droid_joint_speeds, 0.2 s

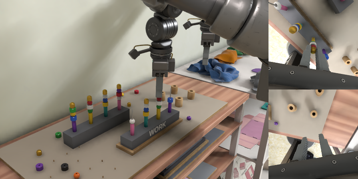R joints 117 15 -107 122 -68 17 -11, 421 -99 187, 0 1 -100, 46 -89 -1, 29. L joints 117 29 -118 129 -65 10 -139, 421 209 151, 0 1 -100, 58 -81 -1, 14. Torso joints 699. Base. Camera -70 906 521, 60 -70 -39, -76 -65 0

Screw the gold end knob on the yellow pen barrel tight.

[0.00, 0.00, 0.00, -0.01, 0.00, 0.00, 0.00, 0.73, -0.03, 0.02, 0.03, -0.02, -0.03, 0.00, 0.51, 0.93, 0.000, 0.000, 0.000, 0.00]
